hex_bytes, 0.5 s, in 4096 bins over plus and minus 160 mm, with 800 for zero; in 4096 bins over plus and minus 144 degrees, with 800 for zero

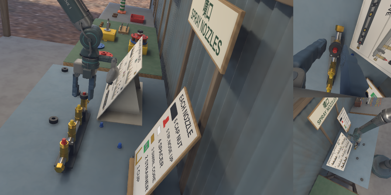R -150 543 919, 1 100 0, 100 -1 -8, 44. Base. Camera 1460, 8 48 87, 99 -16 0

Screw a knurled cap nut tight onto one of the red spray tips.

8CC7887FD8018104A0833800800800
